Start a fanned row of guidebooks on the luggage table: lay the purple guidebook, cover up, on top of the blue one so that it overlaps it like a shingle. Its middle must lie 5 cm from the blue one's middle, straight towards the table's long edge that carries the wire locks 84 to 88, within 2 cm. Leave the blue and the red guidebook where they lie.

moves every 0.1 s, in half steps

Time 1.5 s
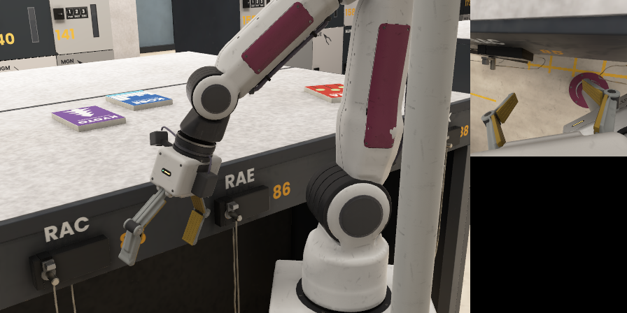C517 R467598445465594498554522581144

hold
R503494498498504501500
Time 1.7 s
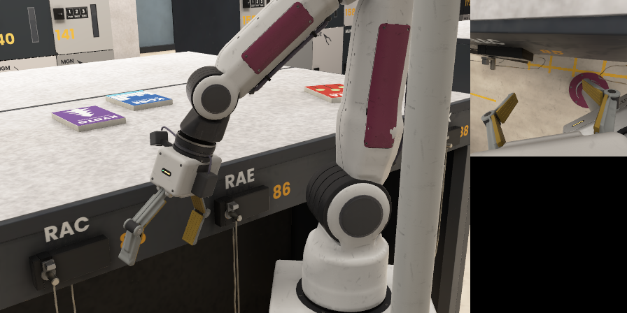C517 R467598445465594498554522581144

R507486496496510500500
R514470492489522502500
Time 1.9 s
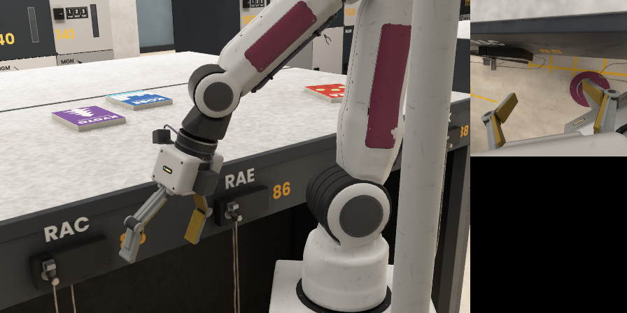C517 R468597445465594497557523579144

R519452489481538504500
R523438491475550505500
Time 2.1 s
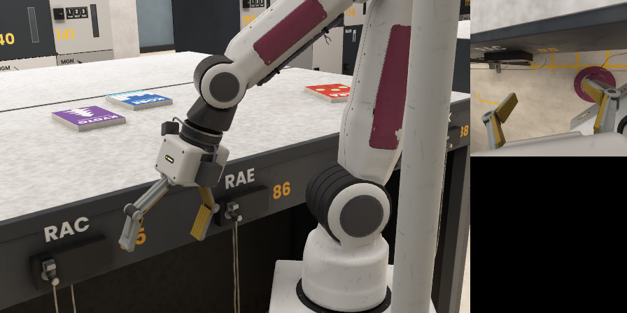C517 R469592444463593496566529569144

R521430500471560505500
R512430514470564504500
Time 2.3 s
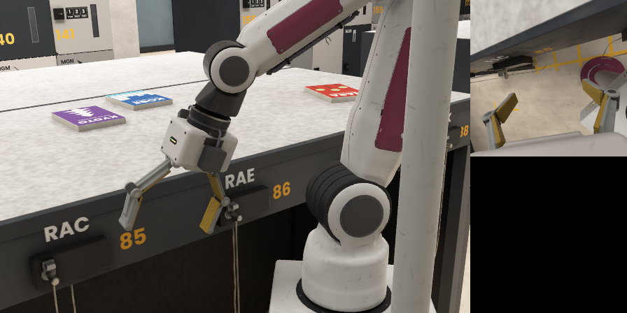C517 R471586444461592495577536553144

R503430529470566504500
R493432543470566504500
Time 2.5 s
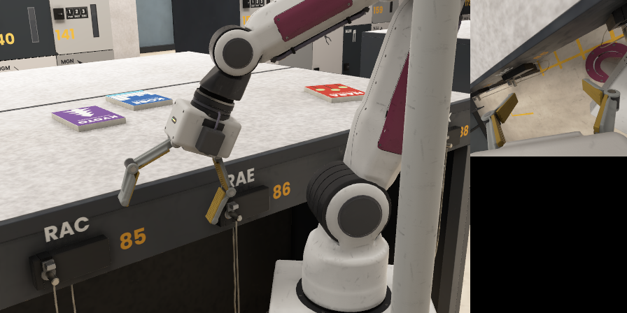C517 R471580446459591494585541533144

R484432556471566505500
R476436570471566505500
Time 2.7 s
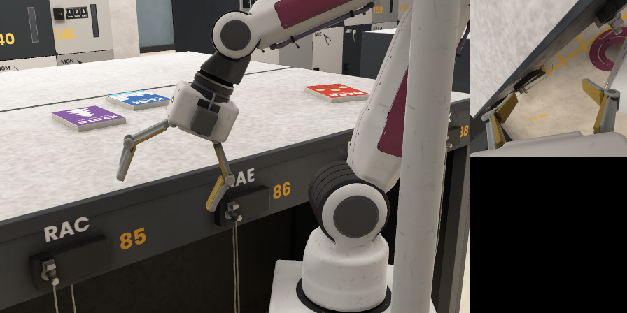C517 R470574452456590494589544510144

R468440581473566506500
R459444593474566508500
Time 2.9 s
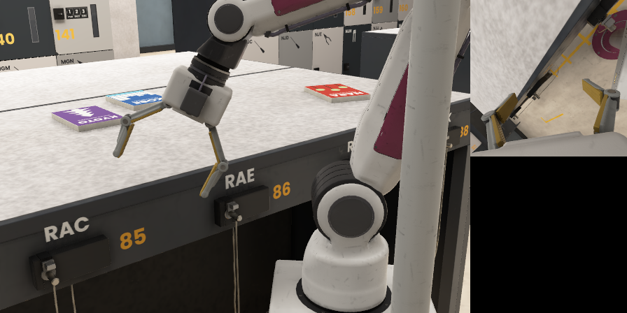C517 R467568459453588496588546488144

R455450602474566511500
R451456611475566512500
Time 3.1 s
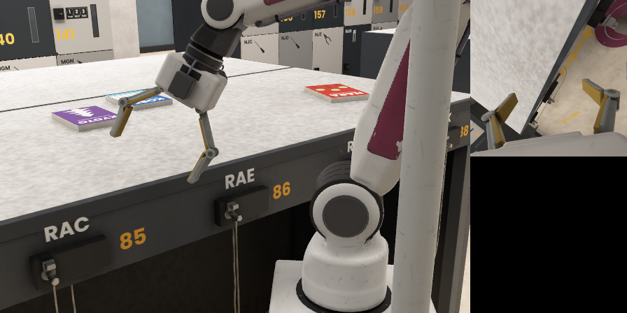C517 R463564468450587498582546467144

R449462615477564513500
R446470619478564515500
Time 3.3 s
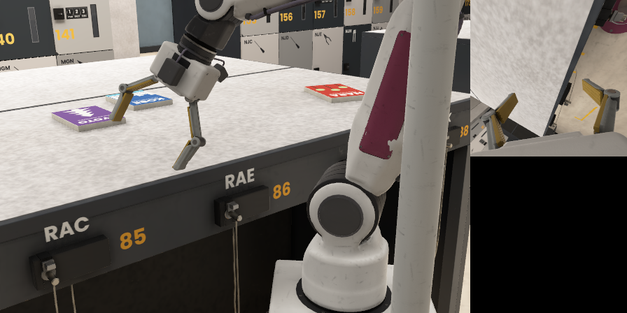C517 R458560478447585501572546448144

R445476620479562516500
R443484621481562515500
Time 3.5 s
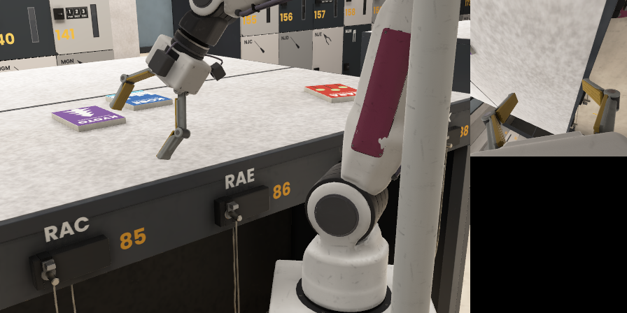C517 R453558489444582506558545432144

R443490621482560517500
R441498622482560517500
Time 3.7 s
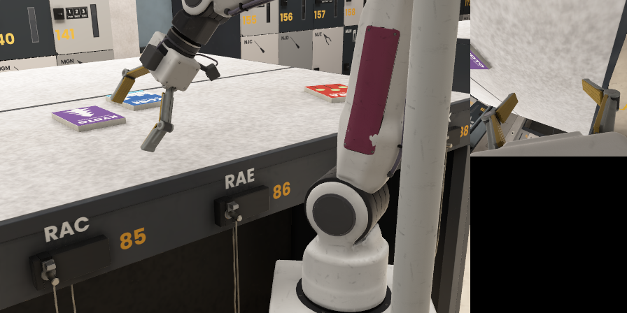C517 R448557499441580511543542420144

R443502621482560517500
R440504620484560516500
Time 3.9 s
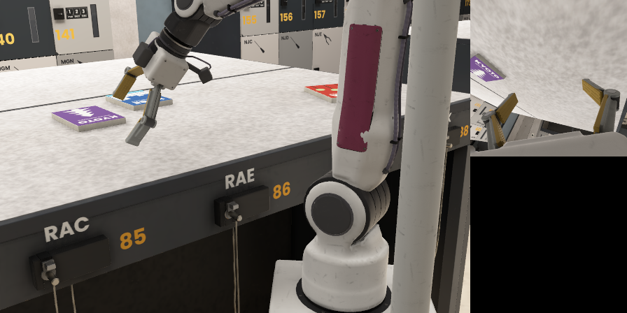C517 R443558510440578517525539411144

R442506619485560518500
R442508619486560520500
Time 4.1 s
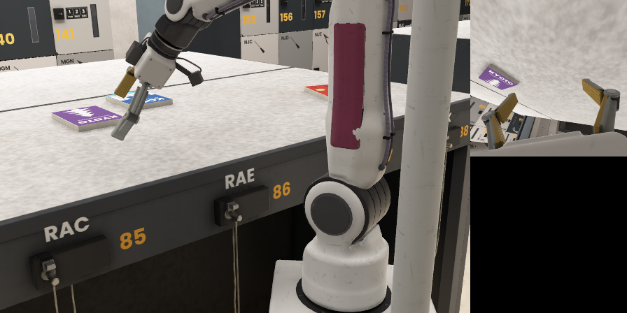C517 R438558521440576524506535406144

R443510621486560520500
R442510619486558520500
